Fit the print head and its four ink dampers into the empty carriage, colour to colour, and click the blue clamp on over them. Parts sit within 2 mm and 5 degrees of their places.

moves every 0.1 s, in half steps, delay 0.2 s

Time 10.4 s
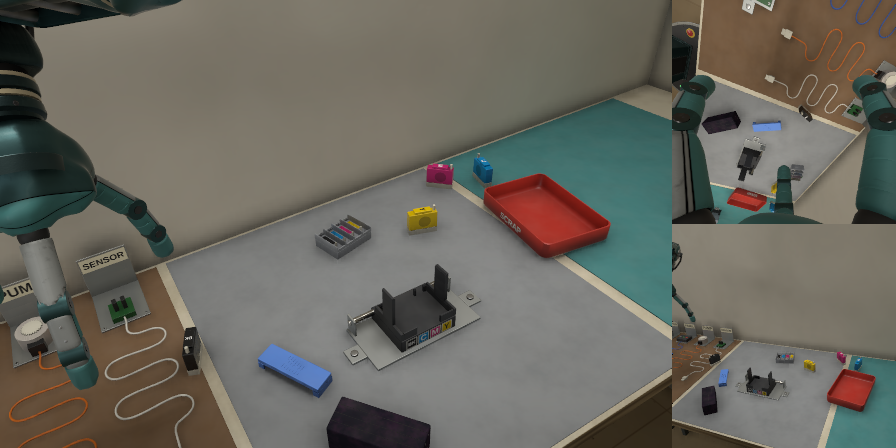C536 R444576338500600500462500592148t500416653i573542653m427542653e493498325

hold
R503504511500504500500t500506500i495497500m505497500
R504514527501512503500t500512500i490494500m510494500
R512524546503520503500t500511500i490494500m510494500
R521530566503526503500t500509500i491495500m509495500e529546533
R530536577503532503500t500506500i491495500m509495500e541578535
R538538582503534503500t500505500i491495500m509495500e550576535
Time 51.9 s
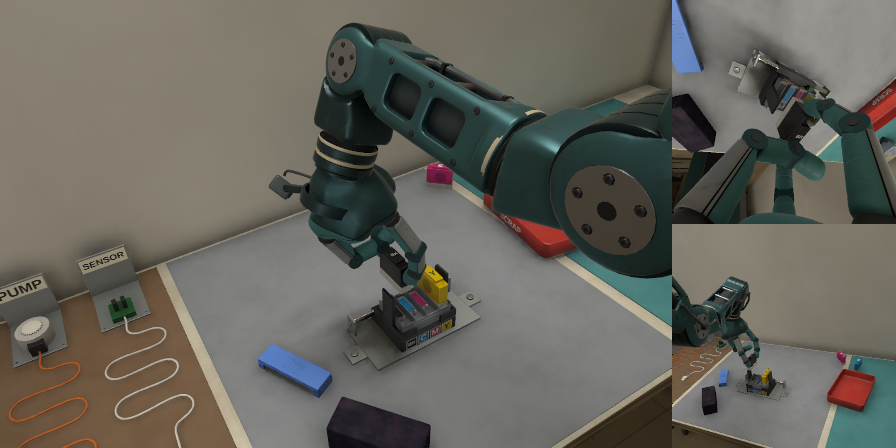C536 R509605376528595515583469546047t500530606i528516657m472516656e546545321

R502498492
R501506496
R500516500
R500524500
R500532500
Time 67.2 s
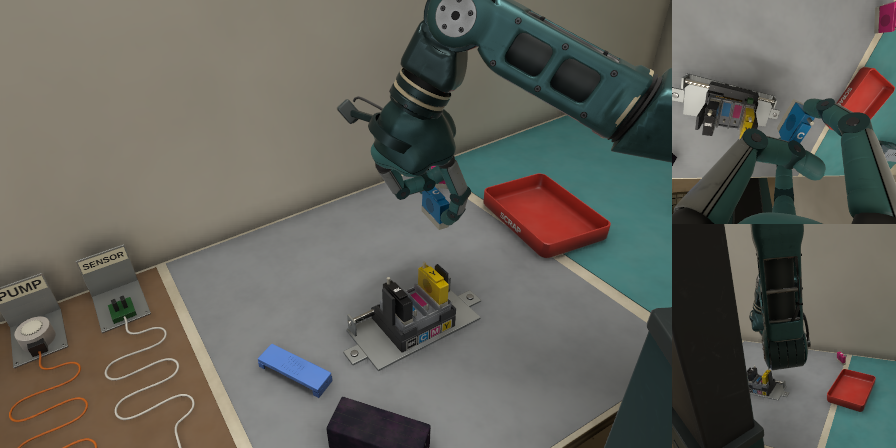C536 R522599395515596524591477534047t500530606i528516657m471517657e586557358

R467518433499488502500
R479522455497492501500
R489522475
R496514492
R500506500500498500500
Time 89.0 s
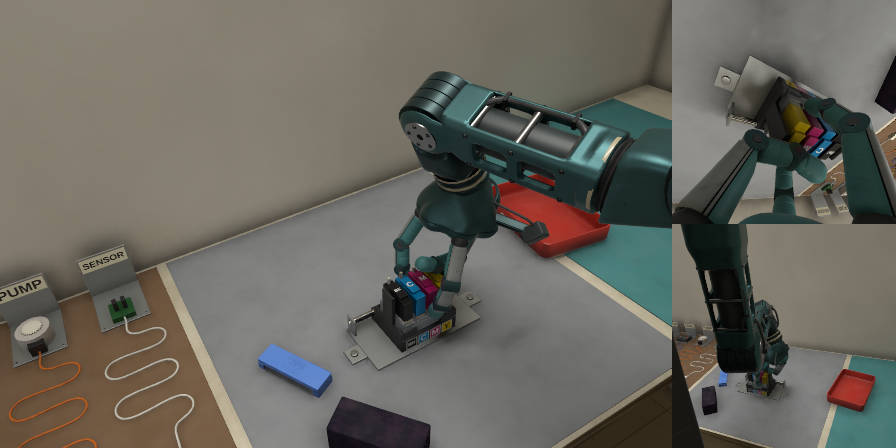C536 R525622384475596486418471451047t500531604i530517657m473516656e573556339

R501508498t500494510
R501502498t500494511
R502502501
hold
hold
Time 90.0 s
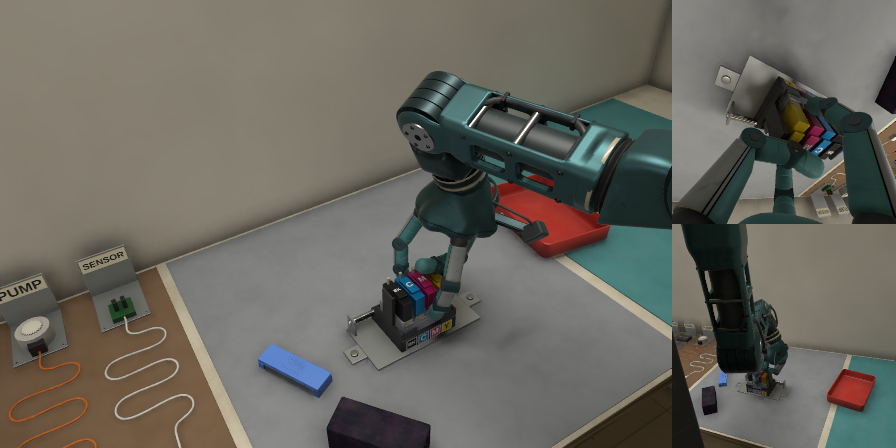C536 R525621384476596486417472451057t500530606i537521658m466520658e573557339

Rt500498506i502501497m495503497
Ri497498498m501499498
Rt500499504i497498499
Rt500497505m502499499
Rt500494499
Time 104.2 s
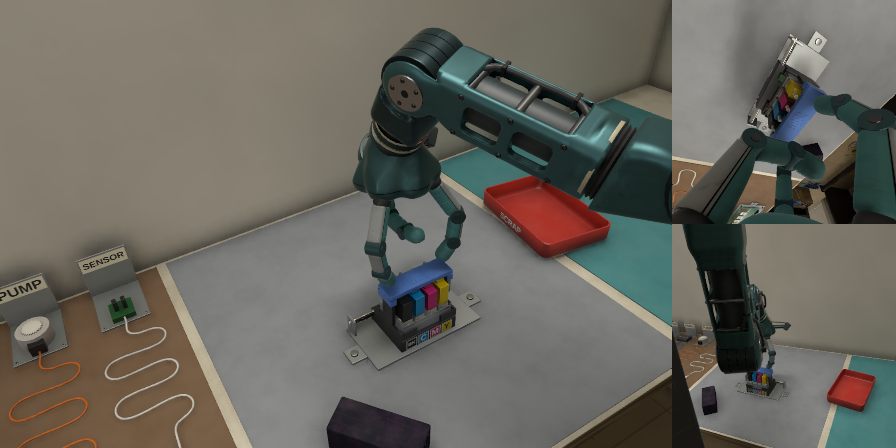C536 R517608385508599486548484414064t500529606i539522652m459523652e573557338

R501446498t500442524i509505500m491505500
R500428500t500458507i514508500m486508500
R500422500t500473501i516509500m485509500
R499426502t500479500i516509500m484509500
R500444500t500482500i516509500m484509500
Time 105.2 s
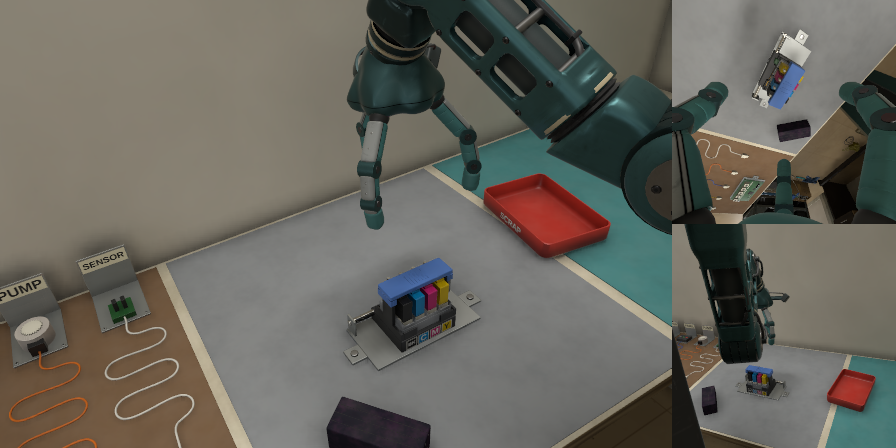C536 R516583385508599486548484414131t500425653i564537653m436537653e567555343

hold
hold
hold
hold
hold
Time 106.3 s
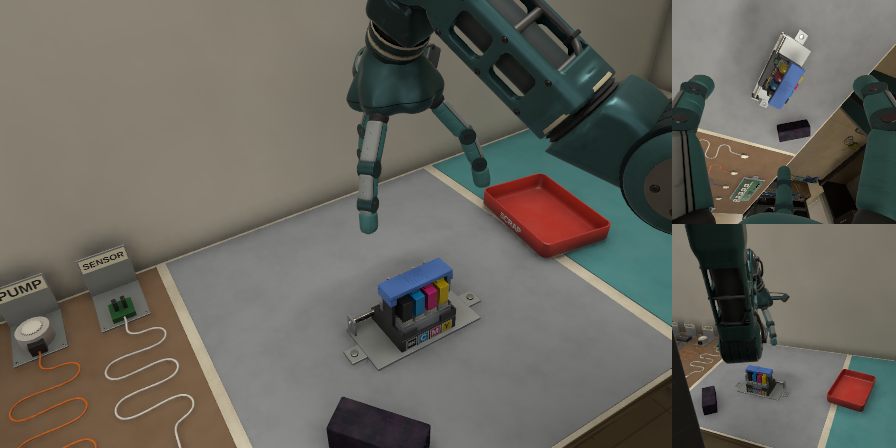C536 R516583385508599486548484414148t500415652i573542652m427542652e566555343

hold
hold
hold
hold
hold
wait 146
done
